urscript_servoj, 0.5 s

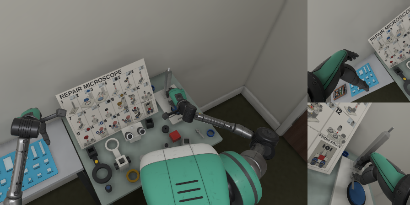R joints 36 62 -38 118 7 -60 68, 589 -285 50, 41 -8 -91, 89 -17 42, 16, tips 14 32 124, 24 63 126, 6 64 125, -10 40 66, -22 39 59. L joints 103 62 -53 101 75 -98 33, 538 297 342, 0 0 -100, -100 0 0, 96, tips 15 12 123, 21 -106 124, 4 -106 125, -13 -107 122, -28 -104 102. Torso joints 179. Base. Camera -44 184 1229, 47 -27 -84, -48 -88 2
servoj([0.6285, 1.0742, -0.6624, 2.0631, 0.1308, -1.0462, 1.1787]) # right
rq_move(212) # right
set_thumb([0.014, 0.032, 0.124]) # right
set_index([0.024, 0.063, 0.126]) # right
set_middle([0.006, 0.064, 0.125]) # right
set_ring([-0.010, 0.040, 0.066]) # right
set_little([-0.022, 0.039, 0.059]) # right
servoj([1.8046, 1.0734, -0.9194, 1.7687, 1.3110, -1.7108, 0.5832]) # left
rq_move(0) # left
set_thumb([0.015, 0.012, 0.123]) # left
set_index([0.021, -0.106, 0.124]) # left
set_middle([0.004, -0.106, 0.125]) # left
set_ring([-0.013, -0.107, 0.122]) # left
set_little([-0.028, -0.104, 0.102]) # left
set_torso([0.179])
set_base([0.000, 0.000, 0.0000])

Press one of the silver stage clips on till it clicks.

servoj([0.6163, 1.0574, -0.6727, 2.0337, 0.1068, -1.0248, 1.1858]) # right
rq_move(193) # right
set_thumb([0.018, 0.024, 0.126]) # right
servoj([1.8064, 1.0637, -0.9233, 1.7577, 1.3057, -1.7111, 0.5805]) # left
set_base([0.000, 0.000, 0.0005])
